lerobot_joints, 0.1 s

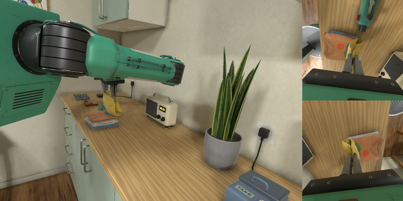R joints 81 30 -83 102 -104 87 -163, 600 -78 194, 15 7 -99, -80 60 -8, 6. L joints 79 18 -77 76 83 -90 -69, 671 21 192, -2 -16 -99, 81 -58 8, 6. Torso joints 728. Camera -289 -594 436, 92 30 -25, 33 -94 8
{"right_j1.pos": 81.3, "right_j2.pos": 30.4, "right_j3.pos": -82.8, "right_j4.pos": 101.7, "right_j5.pos": -103.7, "right_j6.pos": 87.3, "right_j7.pos": -163.0, "right_grip.pos": 5, "left_j1.pos": 79.1, "left_j2.pos": 17.5, "left_j3.pos": -76.7, "left_j4.pos": 76.3, "left_j5.pos": 83.2, "left_j6.pos": -89.8, "left_j7.pos": -69.0, "left_grip.pos": 6, "t1.pos": 728.2}

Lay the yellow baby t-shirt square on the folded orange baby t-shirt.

{"right_j1.pos": 80.8, "right_j2.pos": 29.3, "right_j3.pos": -84.8, "right_j4.pos": 104.2, "right_j5.pos": -107.6, "right_j6.pos": 87.3, "right_j7.pos": -159.5, "right_grip.pos": 4, "left_j1.pos": 77.0, "left_j2.pos": 20.8, "left_j3.pos": -76.5, "left_j4.pos": 81.6, "left_j5.pos": 81.3, "left_j6.pos": -86.8, "left_j7.pos": -67.5, "left_grip.pos": 4, "t1.pos": 728.3}
